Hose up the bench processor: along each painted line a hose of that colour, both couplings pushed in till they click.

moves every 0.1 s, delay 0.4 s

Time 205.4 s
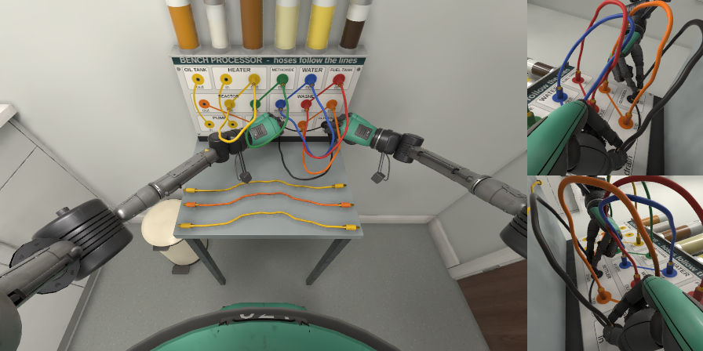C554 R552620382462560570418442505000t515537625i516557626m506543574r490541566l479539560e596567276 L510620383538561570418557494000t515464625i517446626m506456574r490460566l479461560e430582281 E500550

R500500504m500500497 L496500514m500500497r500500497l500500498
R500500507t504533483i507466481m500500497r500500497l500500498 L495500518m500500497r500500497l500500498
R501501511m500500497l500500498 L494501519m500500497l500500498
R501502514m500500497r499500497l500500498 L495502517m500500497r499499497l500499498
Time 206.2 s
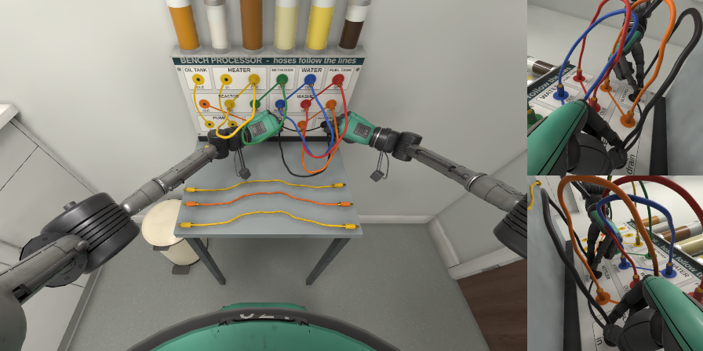C553 R552620384461560570419442504000t516538624i516555626m506544567r491541559l479540553e593568280 L510620387539561569418558496000t516462625i517446626m506456566r491460559l479461554e433580285 E500550

Rr499501499 Lr500498499
Ll500499499
hold
R501502510t502529486i505471484m500500501r500501500l500500501 L497503511t503469485i506532483m500500501r500500501l500500501
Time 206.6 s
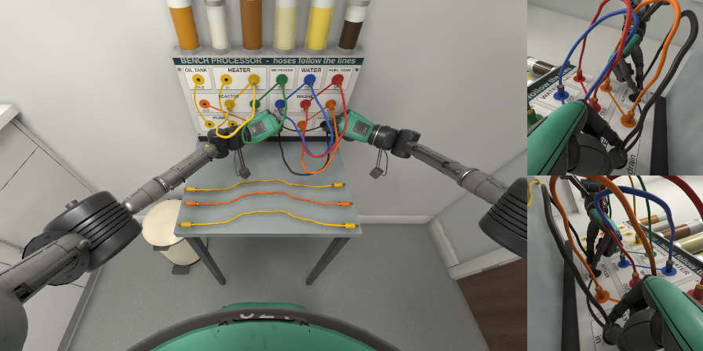C553 R552619387461560570419442504000t516538624i517555626m506545563r490541557l478541551e591567283 L510620387539561569418558496000t516462625i517446626m506455563r490459557l478459552e434580286 E500550

R500502503t500513494i502487493m500500504r500500503 L499502504t501485494i502515493m500501505r500501504l500500503
R499502501t499496499i499504499m500499509r500498508l501498505 L501501501t499503499i499496499m500500506r500502508l500501505
R499501501t498491501i498509500m500499509l501498507 Lt500509500i499491499m500502508r500501505l501502504
Rt499489501i498510500m500499507r500499505 Lt499511500i499490498m500500504l501501503
Rt499492501i498509501m500500505r500500502l500499504 L499500501i499490499m500500502r500500502l500500502
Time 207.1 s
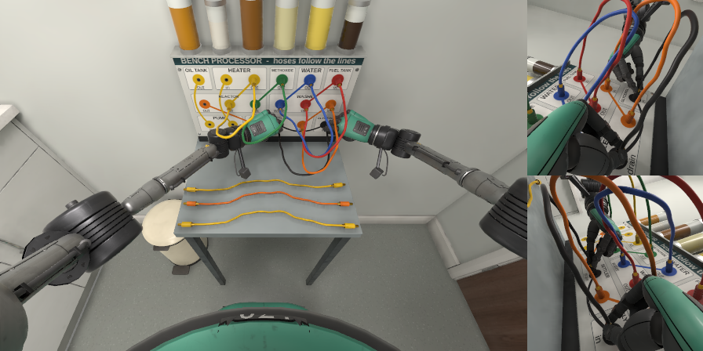C553 R552619385461560570418442504000t516538624i517556626m506545564r490542557l478542552e593567280 L510620386538561569418557495000t516462624i516445627m506455564r490458557l478458552e432581284 E500550

Rt500497500i499503500r500500502l500500502 Lt500503500i499496500m500500502r500501503l500500502
Rt500501500i500499500m500500502 Lt500499500i499500501m500500502
R504496495t500501500 L493495493500499500500i500502501m500500502r500500502
R511491488500501499500i500499500 L483489482499497501500m500500502l500500501
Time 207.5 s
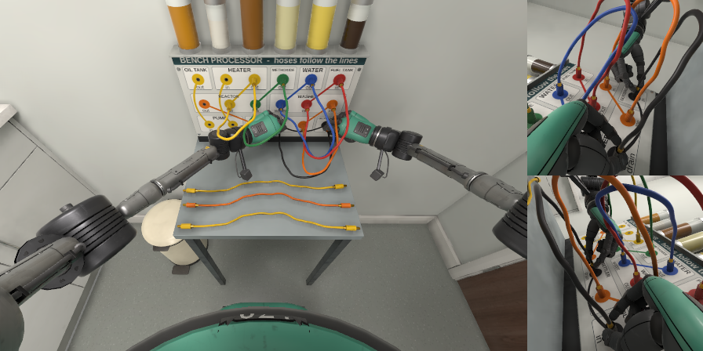C554 R552620384462560570418442505009t515530624i515564625m506544574r490540564l479539558e594567277 L510620385538561570418557494009t515470624i515436625m506456571r490459563l478460556e431581282 E500550

R516487482499502498500 L472486472499495502500
R517488481499503498500m500500499 L466486467498493502500
R517490483499504499500m500500498 L463491465498491502500l501501501
R518492485498504499500 L463493467497491502500
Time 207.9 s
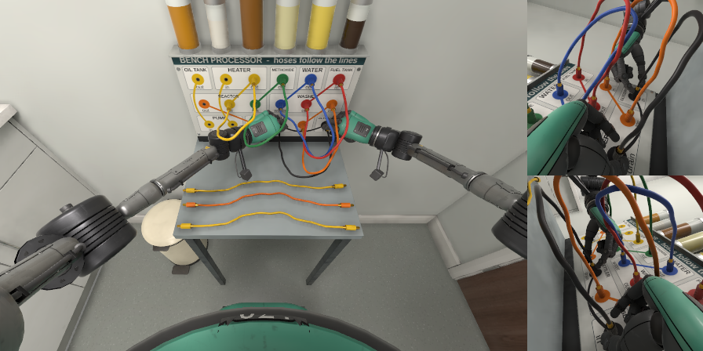C554 R552619383462560570418442505010t515529624i515565625m506543576r490540566l478539560e597566275 L508619383537561570418557493010t515471624i515435626m507456573r490460566l478460558e425581280 E500550

R518492485498503498500 L464494468497491503500
R519492485498503498500e518485484 L463494469497491503500e459471484
R518492485499503498500e517485484 L463495468498491503500e463474480
R518491486499504498500 L462495468498491503500
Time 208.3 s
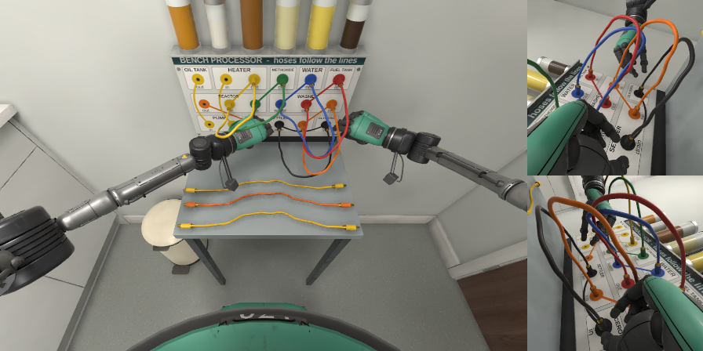C554 R560615376467562571417444510010t515529624i515565625m506543575r490540566l478539560e608562267 L495615371527564572418554483009t515471624i515435626m507457574r490460566l479460559e403575273 E500550

R517492485498504498500 L462495468498490503500
R518492485498505498500 L462495469497490503500
R516493484498506498500 L464495471497489503500
R514495484497509496500 L467495474496487504500
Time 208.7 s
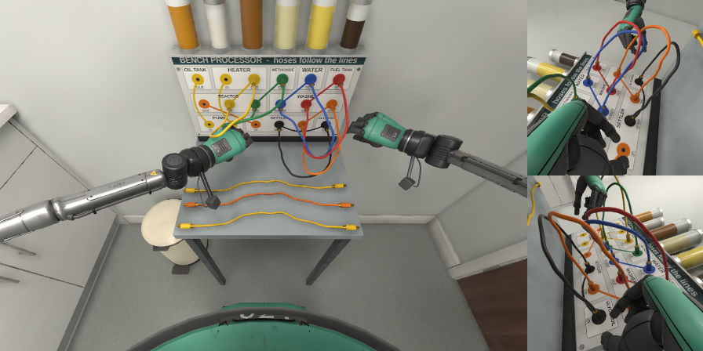C554 R567611370472564571416447515010t515529624i515564625m506543574r490540566l478539560e614557260 L479613358515567572418550471009t515471624i515435626m507457574r490460566l479461560e387564265 E500550

R509498484495512495500 L472498479496486505500
R505500485494515494500 L476500486496485505500
R501502485494516494500 L482502492496485505500
R499505486494517494500 L486502495496485505500
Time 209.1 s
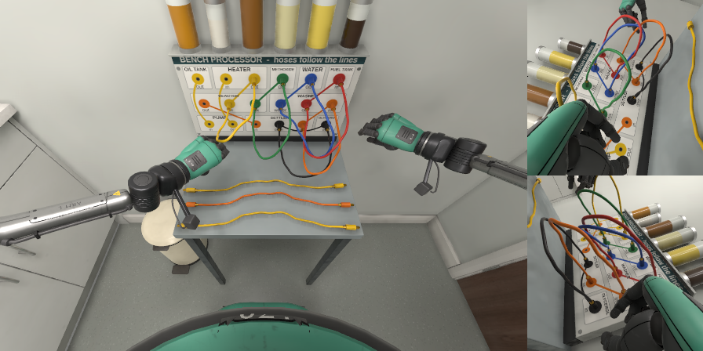C554 R574609364479567571416450523010t515529624i515564625m506543574r490540566l478539560e620551252 L464611346502570571422545457009t515471624i515435626m507457574r490460566l479461560e378556254 E500550

R496506487494517494500 L490502498496485505500
R496507488494517494500 L491503499496485505500e506506511
R496506489495517494500 L493504500496486504500
R495507489496517495500 L494505500497486504500
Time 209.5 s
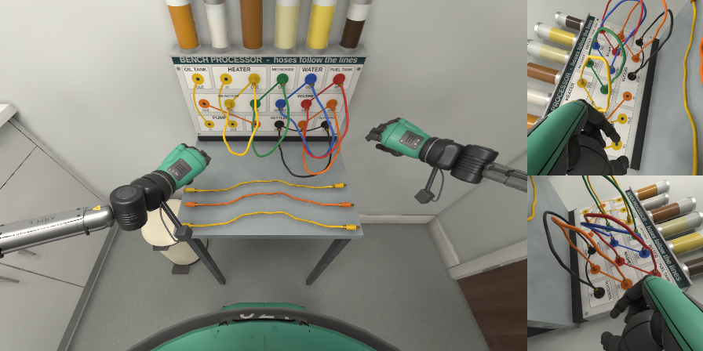C554 R576609358500574568420460544010t515529624i515564625m506543574r490540566l478539560e623547245 L454611340483574565430537439009t515471624i515435626m507457574r490460566l479461560e377554252 E500550

R494507489496517495500 L495506500497486504500
R493508490496517495500 L495507500496486505500
R492508490497517494500 L495508501496486505500
R490510490497517494500 L497509501496486504500
